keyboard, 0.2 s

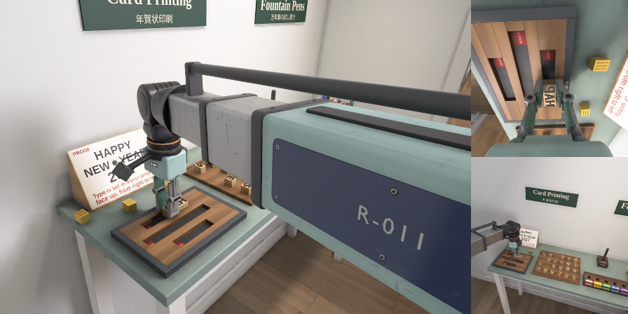R -125 401 558, 0 100 0, -78 0 62, 23. Base. Camera 434, 2 44 90, 100 -5 0

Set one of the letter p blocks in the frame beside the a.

> x23
